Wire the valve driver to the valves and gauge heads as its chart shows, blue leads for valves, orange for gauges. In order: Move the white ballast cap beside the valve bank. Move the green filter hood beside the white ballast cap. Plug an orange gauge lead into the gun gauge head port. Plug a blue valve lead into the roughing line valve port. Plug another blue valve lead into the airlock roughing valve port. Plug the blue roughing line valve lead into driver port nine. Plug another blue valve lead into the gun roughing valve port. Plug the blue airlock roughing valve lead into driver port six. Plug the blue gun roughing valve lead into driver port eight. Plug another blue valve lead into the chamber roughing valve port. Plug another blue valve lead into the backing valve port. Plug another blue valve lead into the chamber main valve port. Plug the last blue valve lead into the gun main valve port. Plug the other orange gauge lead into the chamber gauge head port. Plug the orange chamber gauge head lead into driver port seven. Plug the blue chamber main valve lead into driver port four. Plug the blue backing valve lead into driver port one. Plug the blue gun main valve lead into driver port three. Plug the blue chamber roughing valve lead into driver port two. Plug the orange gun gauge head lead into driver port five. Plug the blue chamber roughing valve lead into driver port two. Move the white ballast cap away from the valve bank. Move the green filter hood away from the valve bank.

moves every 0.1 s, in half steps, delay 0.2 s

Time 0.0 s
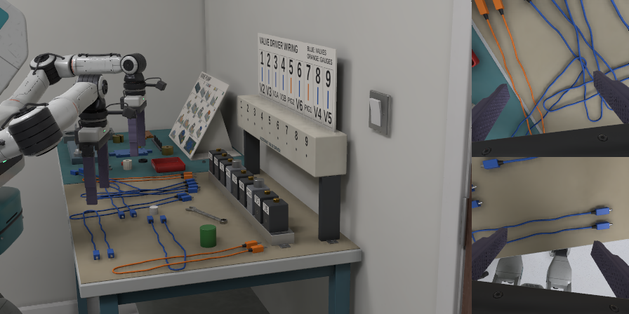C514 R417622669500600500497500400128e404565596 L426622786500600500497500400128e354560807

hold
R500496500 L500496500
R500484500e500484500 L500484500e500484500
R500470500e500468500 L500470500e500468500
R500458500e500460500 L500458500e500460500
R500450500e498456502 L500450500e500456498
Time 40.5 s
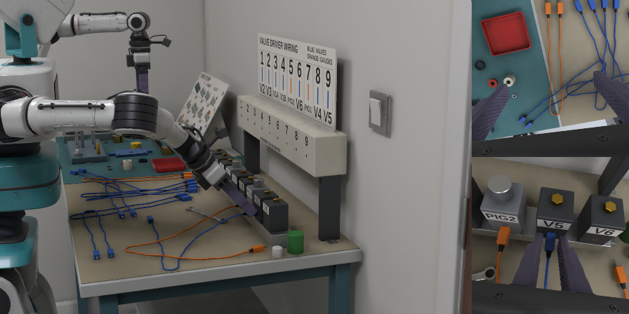C514 R512637679563575518527500404023e453559599 L429592810500600500521500402128e354529814

R479462491
R470440478498496504500
R467430462497492508500e470452448
R472430448497488510500e460452439
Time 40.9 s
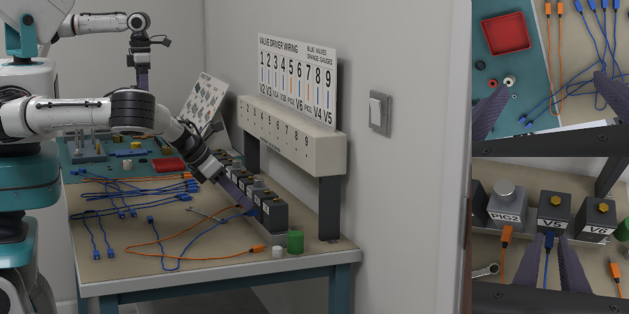C514 R508629676562576518528500404023e451555594 L429592810500600500521500402128e354529814

R480436435497486510500
R485448425497484510500
R490460416495482508500
R494468412496482506500
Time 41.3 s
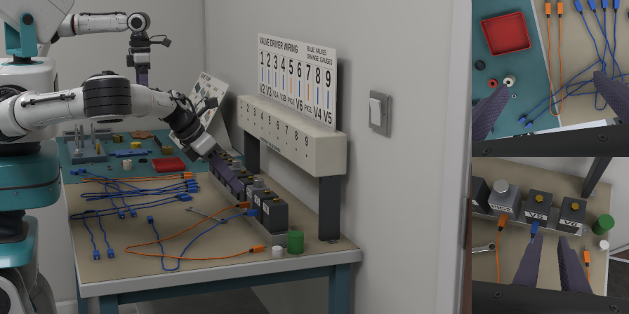C514 R502614660554581523540500408023e439547578 L429592810500600500521500402128e354529814

R496472410496482506500
R498474410496482506500
R498474410496482506500
R498474408496482504500
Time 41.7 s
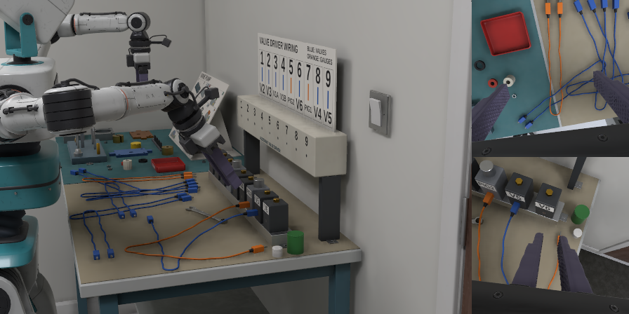C514 R501608643547584528551500414023e425551563 L429592810500600500521500402128e354529814

R498476410496482504500
R499478420496484504500
R498482434496488504500
R499488456496492502500
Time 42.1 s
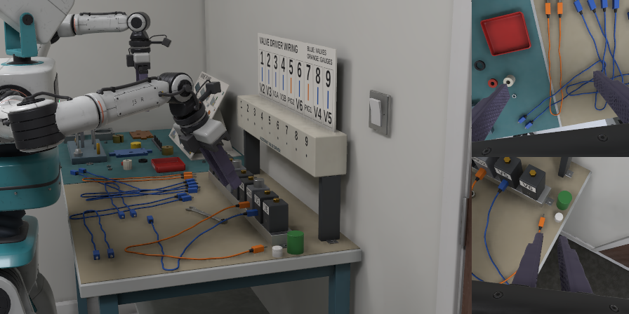C514 R500603623540586533562501422023e414556556 L429592810500600500521500402128e354529814

R498494474496494500500
R499496488498498500500
hold
R502500500
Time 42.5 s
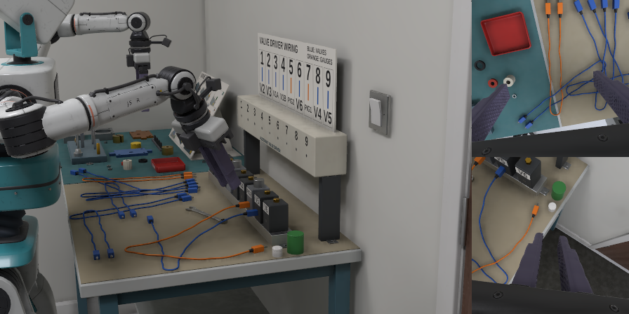C514 R500601616538587533566500425023e412557555 L429592810500600500521500402128e354529814

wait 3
L498500502500498500500
L494500506500494498500
L491502511500492498500
L489502513500490498500
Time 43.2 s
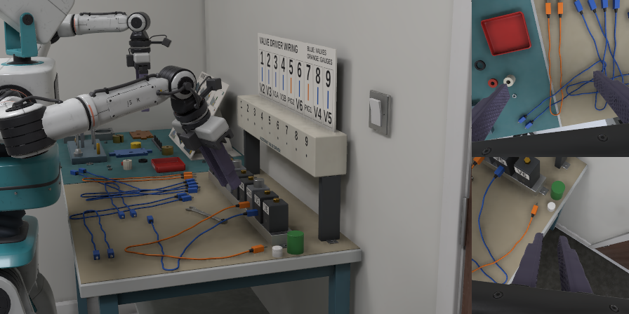C514 R500601616538587533565500424023e412557555 L428592810500600500522500402128e353530814

L489502513500488496500
L487504513500488496500e478514503
L485506515498486496500e476514504
L487508515498484494500e476522506
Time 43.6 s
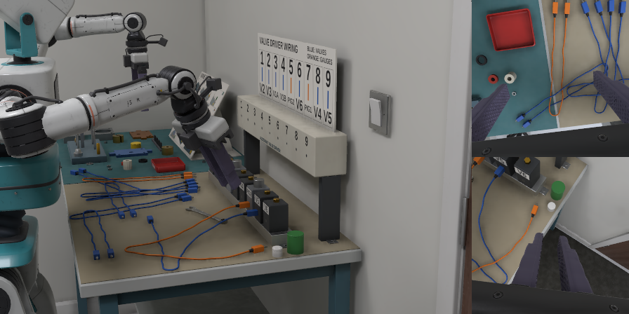C514 R500601616538587533565500424023e412557555 L426593813503600500530499405128e349533815

L487512513498482494500e476530508
L489514511498482494500e478532507
L491514509496482494500e480534507
L494518504496482494500
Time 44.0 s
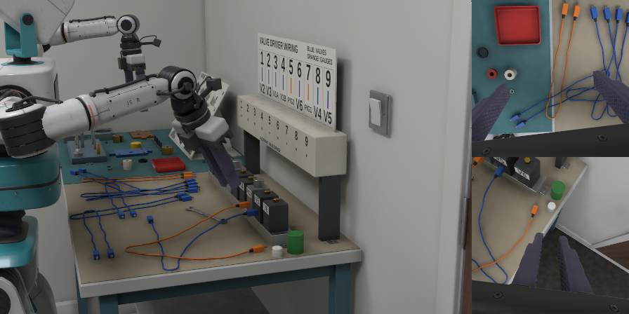C514 R500601616538587533565500424023e412557555 L423595816508600498542495409128e343540817

L500520498496482494500
L506520494493482492500
L511522487493484492500e497550508
Re498494500 L519520481493486492500e507552510
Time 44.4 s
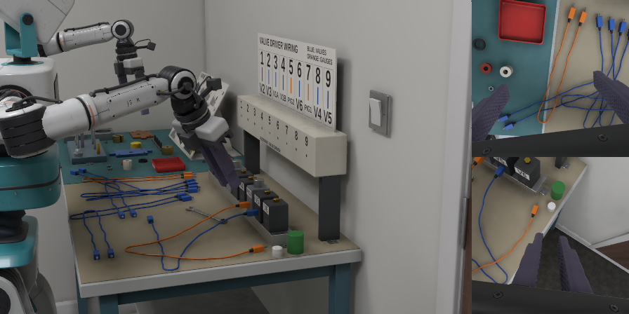C514 R500601616538587533565500424023e412557555 L422599816513599496554489417128e340549819

R500500500 L526518476495488492500e515550509
L532514470495490492500
L540512461495492492500e531550508
L547508453495494490500e539548507
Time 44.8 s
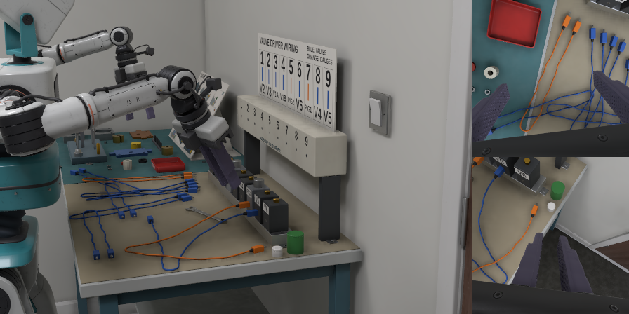C514 R500601616538587533565500424023e412556555 L427603812520598493562482423128e343561821

L554500440495498488500e546534505
L559494430497502488500e550524505
L563486422499504486500e558516502
L560480412499508486500e568510498
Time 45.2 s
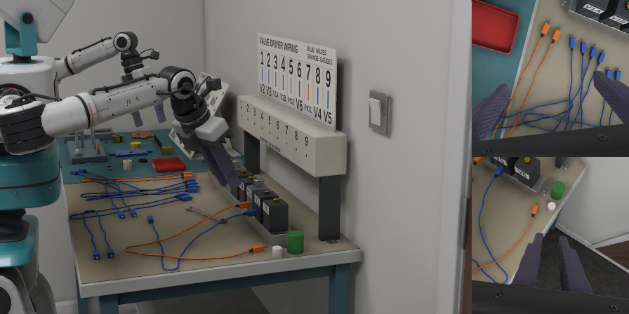C514 R500601616538587533565500424023e411556555 L438604800527596490563475426128e354569821

L556476404499510486500e568502496
L552472400501512484500e568488492
L546466401505512484500e569482489
L536464401507514486500e567472488
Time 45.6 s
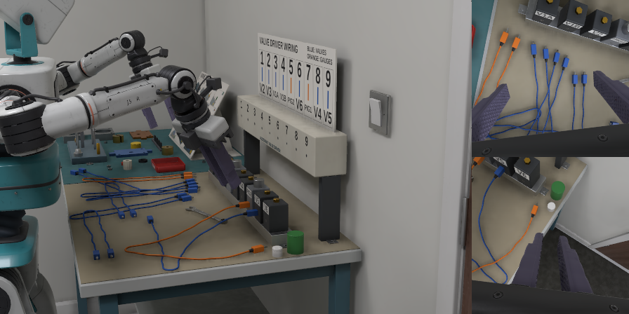C514 R500601616538587533565500424023e412556555 L452599776538592489554468422128e370570820

L528466406509514485500e565464484
L520468412511512485500e559458478
L515470419511512485500e553450476
L509472427513512485500e545448477
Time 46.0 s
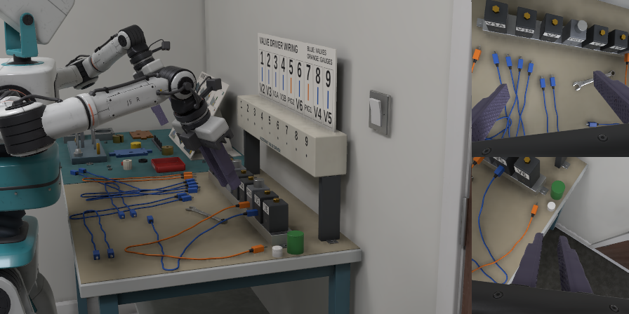C514 R500601616538587533565500424023e412556555 L458591755547588492542469415128e385562816

L504474436513510485500e536444476
L500478444513508487500e532444474
L499482454515508487500e528448472
L497486462515506487500e520448475
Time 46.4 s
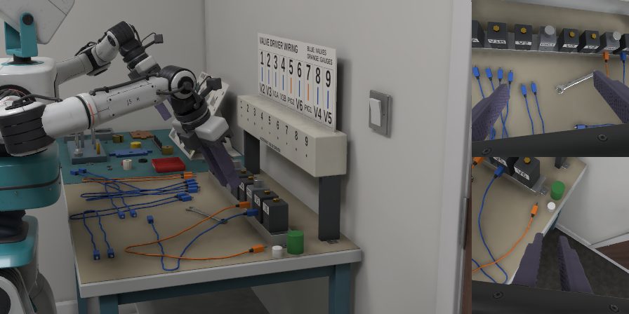C514 R500601616538587533565500424023e412556555 L460586742555583496533474409128e394549810

L496488468513504489500e516448473
L496488474511504491500e510452475
L497490480511504491500e507458478
L497494486511504491500e505464480
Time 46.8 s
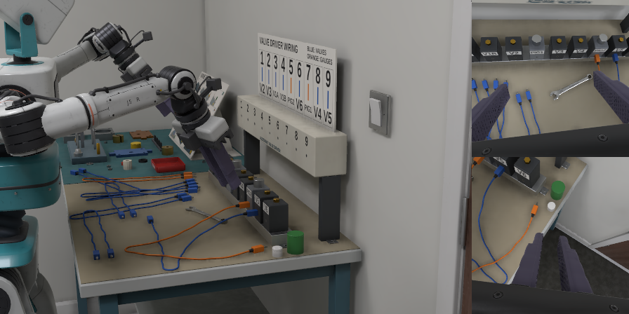C514 R500601616538587533565500424023e412556555 L459583734562578503528482406128e398537803

L497494490510502493500e503468482
L497494492508500495500e501472486
L498496494506502496500e499480488
hold
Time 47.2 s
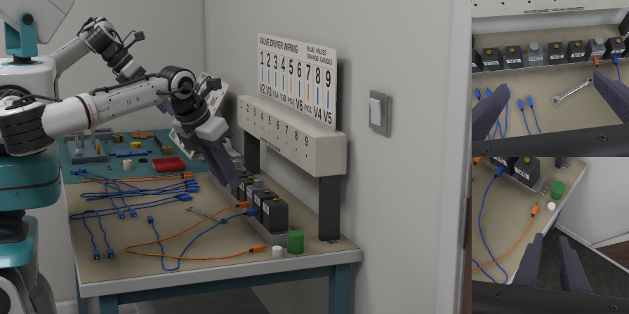C514 R500601616538587533565500424023e412556555 L458581731567573509525488404128e399530799

L498500498502500498500
hold
L500500500
hold
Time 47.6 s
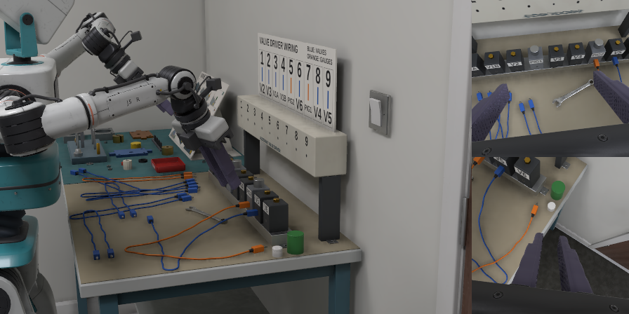C514 R500601616538587533565500424023e411556555 L458581730569572510524490404128e399528798

hold
hold
B500500499
B500500497
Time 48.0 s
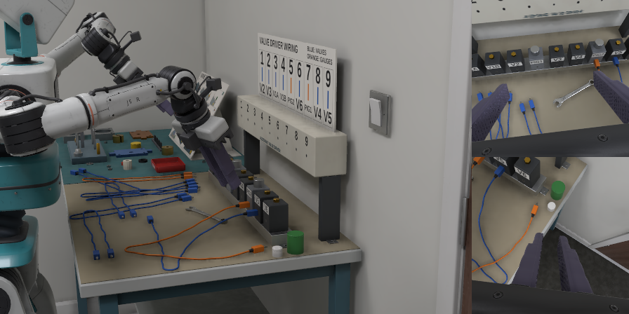C514 R500601616538587533565500424023e411556555 L458581730569572510524490404128e399529798

B500500496
B500500494
B500500492
B500500490
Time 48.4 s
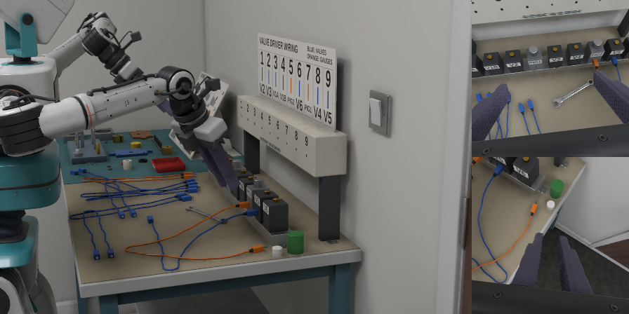C514 R499601614538587532564500424023e410556554 L458581729569572509523490403128e401529797

B500500489
B500500488
B500500487
B500500485
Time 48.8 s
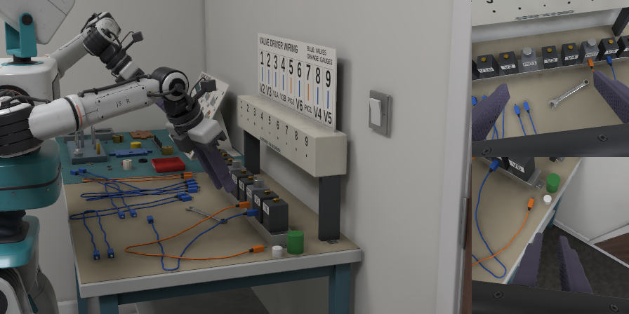C514 R496601609539587531561500421023e406556553 L460581725569572506519490402128e404529796

B500500484
B500500484
B500500484
B500500483
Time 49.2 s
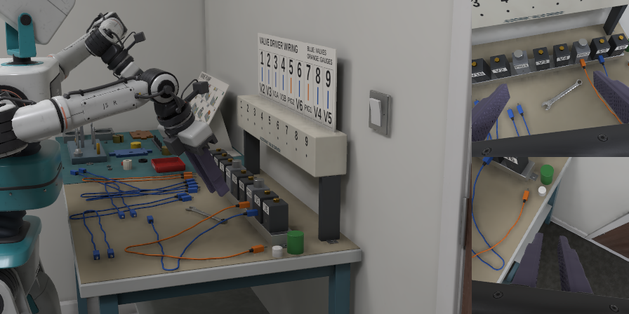C514 R493601603541587529558500419023e399556550 L462581720569572503515490402128e410529793

B500500483
B500500484
B500500484
B500500484
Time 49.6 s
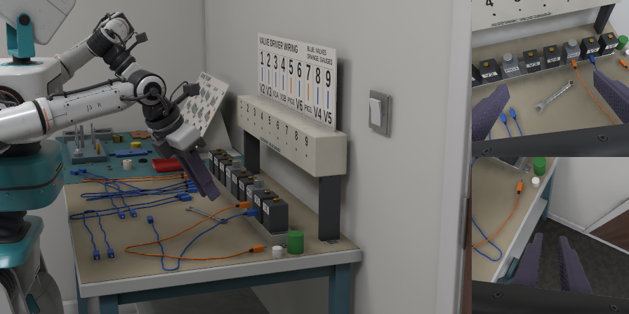C514 R488601595542587527553500415023e392556548 L464581714569572499509490401128e416529790

B500500485
B500500486
B500500487
B500500489
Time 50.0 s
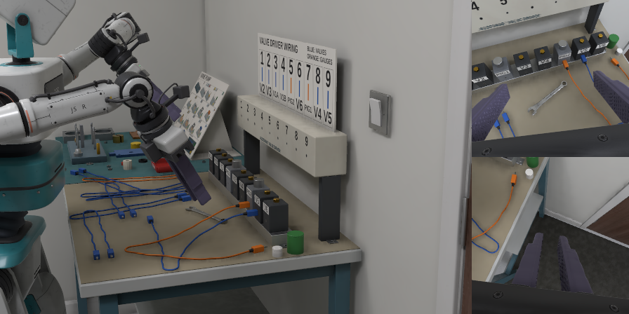C514 R484601590543587525550500413023e386556547 L465581710569572496505490401128e421529787

B500500490
B500500491
B500500493
B500500495
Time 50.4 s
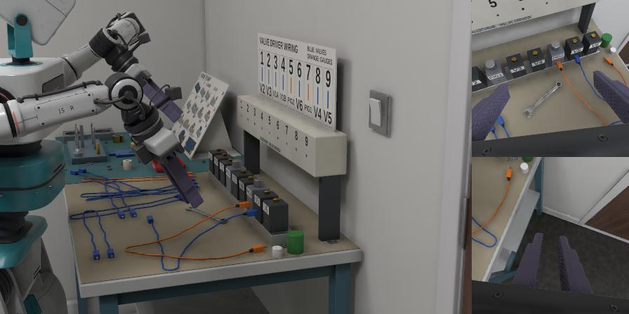C514 R481601585544587523547500412023e381556546 L466581706569572494502490401128e424529785

hold
hold
hold
hold
hold
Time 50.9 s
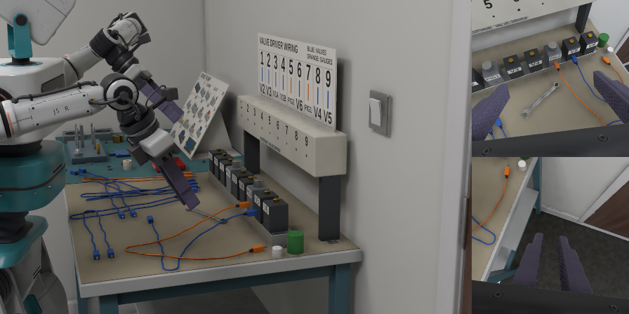C514 R480601584544587523546500411023e380556546 L466581705569572493501490401128e425529784

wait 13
L493508488500508500460
L484518473502516500460
L477526461502524502460
L473532450502530502500
L468536448502532502460
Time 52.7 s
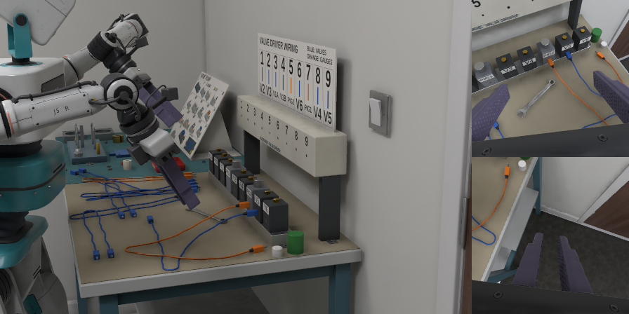C514 R480601584544587523546500411023e380556546 L463584700568572486490491401118e427530783

L468536448502532502460
L468536448502534502460e515514485
L466536448502534500466
L466536448502532500500
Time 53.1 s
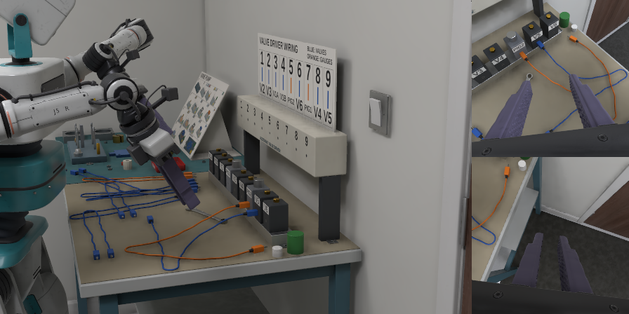C514 R480601584544587523546500411023e380556546 L455594687561574470463493408027e431533780

L466536448502532502500
L466536448502534502500
L466536448502534500500
L466536448502532500500e518514471
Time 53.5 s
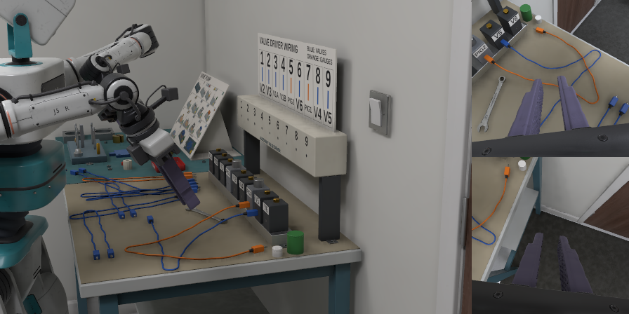C514 R480601584544587523546500411023e380556546 L448601676552574458443494418023e435538775

L467536450504532500500e518514471
L467534450504532500500e520522471
L467536450502532500500e520526471
L465536450502534498500e518522469
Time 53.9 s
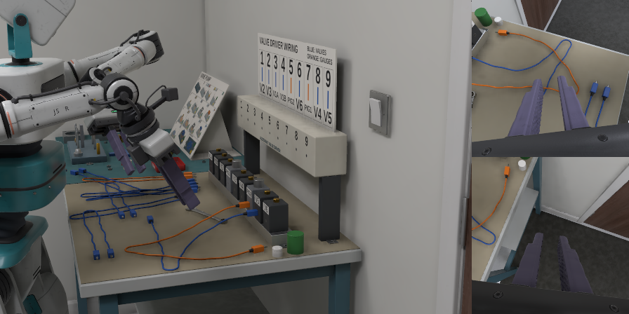C514 R480601584544587523546500411023e380556546 L440609665541576449424497435023e440542768

L465536450502534498500e516520467
L465536452502532500500
L467538452502532500500
L471556454502528498500
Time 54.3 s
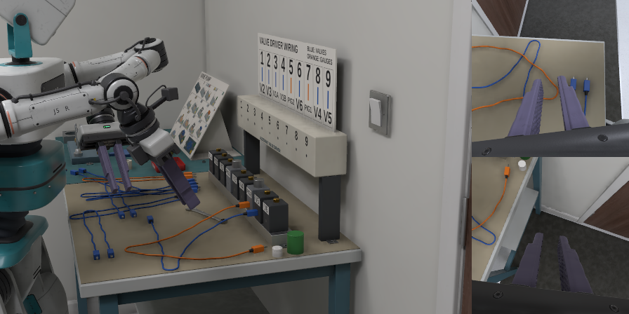C514 R480601584544587523546500411023e380556546 L431618653526576441409499459023e444547760

L477576457500522498500
L488578469500514500500
L499572484e507552480
L501552492
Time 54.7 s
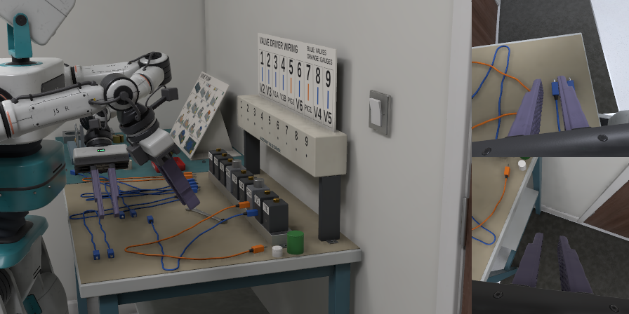C514 R480601584544587523546500411023e380556546 L427632645518577438404500472023e447558751

L500530496
L502514500
L502504502500500500500
L500500500
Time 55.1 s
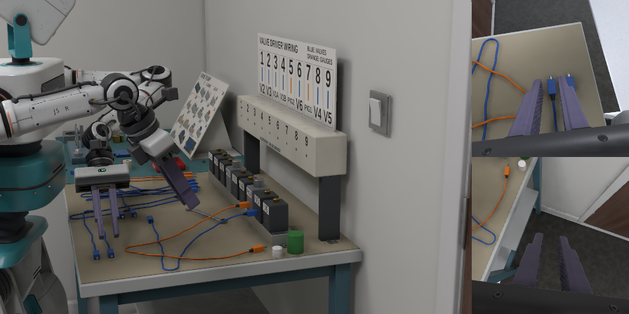C514 R480601584544587523546500411023e380556546 L428640644518577438404500472023e447565749

hold
L500502498
L504520494500502500500
L505536488500504500500
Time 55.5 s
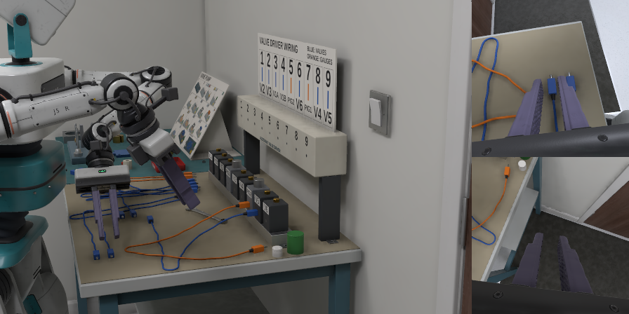C514 R480601584544587523546500411023e380556546 L428640643518577438404500472023e447565749

L503536490500504500500
L502528494
L500516498
L500506500
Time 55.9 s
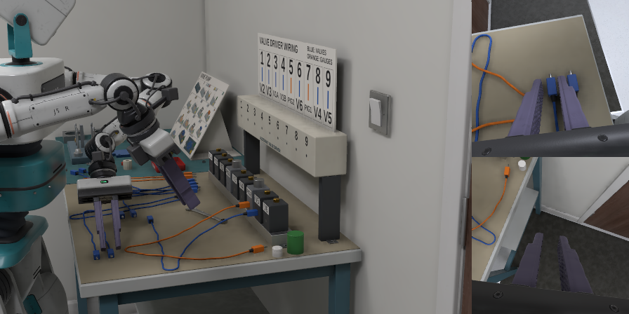C514 R480601584544587523546500411023e380556546 L428648641516577438403500475023e447570747

hold
L502500500500500500477
hold
hold
hold
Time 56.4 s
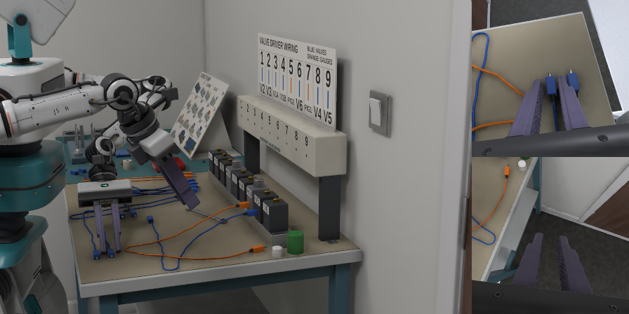C514 R480601584544587523546500411023e380556546 L428649641516577438403500475020e447571747

hold
hold
L502482502500492500500
L504464502500482500500e501488490
L504446502500474500500e503480484
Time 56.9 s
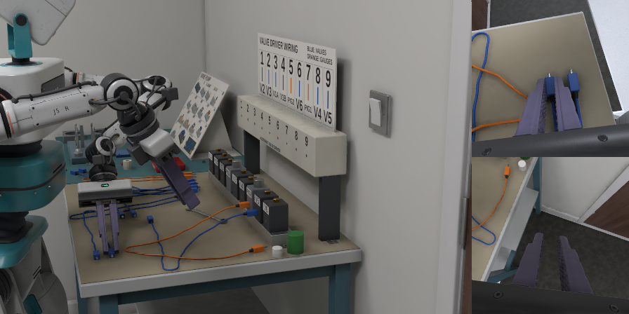C514 R480601584544587523546500411023e380556546 L429647641517577438404500473013e447571748

L504434502500468500500e502478474
L504428502500466500500e502474466
L504428502500466500500e501470460
Re500500500 L506428504500466498500e499464458
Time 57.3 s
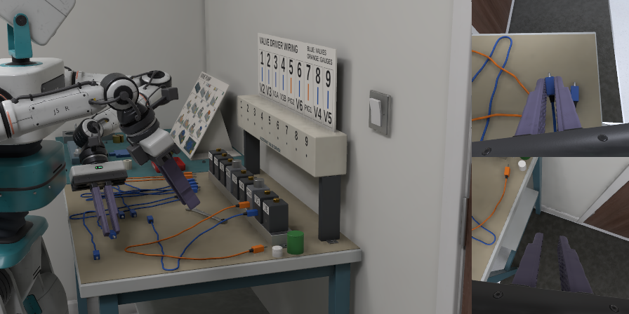C514 R480601584544587523546500411023e380556546 L430633642531577444413500451013e447566742

L510432503500464498500e499464458
L524444506500464500500
L541458509500466500500
L561476514500466500500
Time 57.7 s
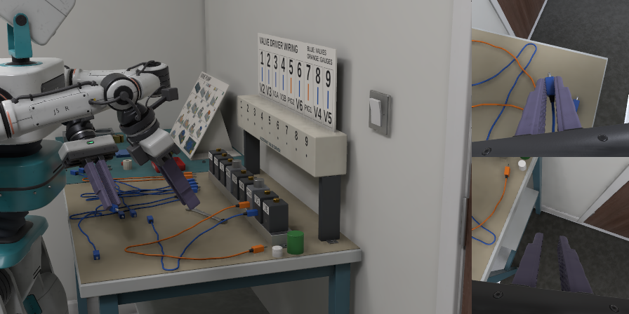C514 R480601584544587523546500411023e380556546 L433618643545577454429500429013e447558734

L577490517500464500500
L585498518500464498500
L587500518500466498500e500496504
L587500518500466498500e500498500
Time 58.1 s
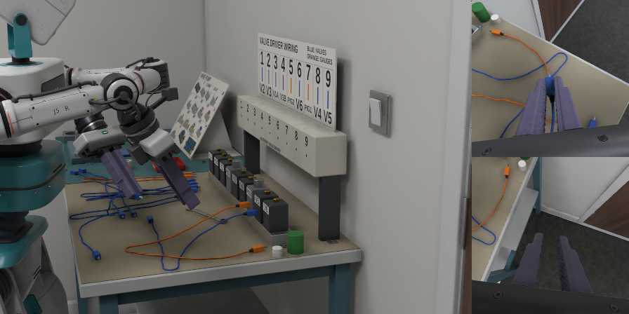C514 R480601584544587523546500411023e380556546 L451615647557577470454500411013e447557734

L586500520500466498500e500498498
L586500520500464500500
L585498518500464500500
L583500519500466498500
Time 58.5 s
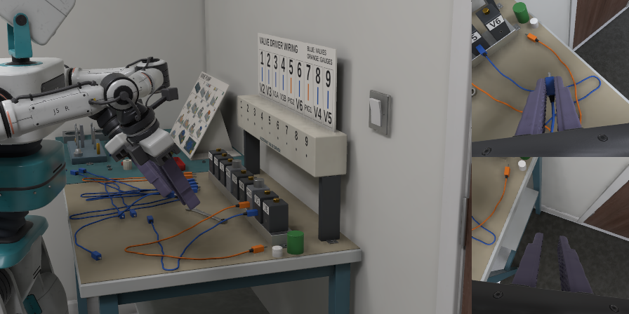C514 R480601584544587523546500411023e380556546 L471615651563577487480500402013e446557733

L584500521500466498500
L584500521500466498500e496502474
L581502519500466498500e494500470
L583508519500468498500e493510462
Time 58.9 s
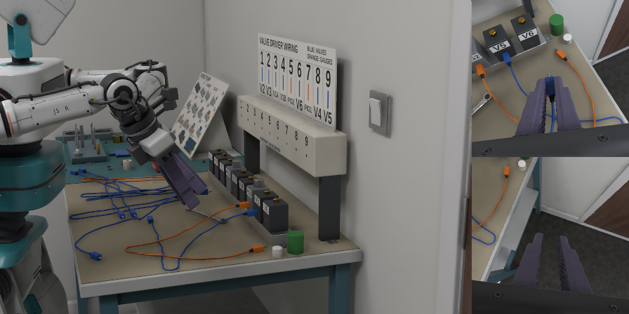C514 R480601584544587523546500411023e380556546 L488615655564577503504501400013e446558728

L583522519500470498500e491520460
L569552517498478498500e494532470
L551578513498490498500e495542482
L541580511500498498500
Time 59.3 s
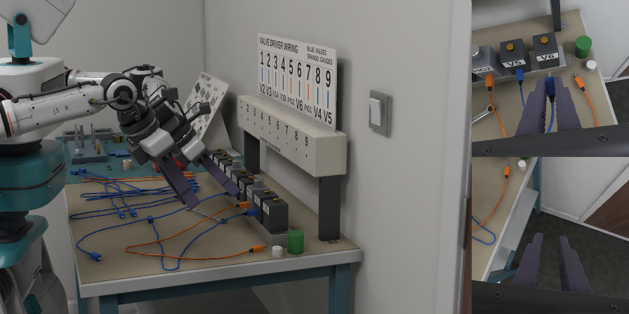C514 R480601584544587523546500411023e380556546 L505621659562577517526501404013e444563720

L533570508
L524548504
L516526503
L508510501
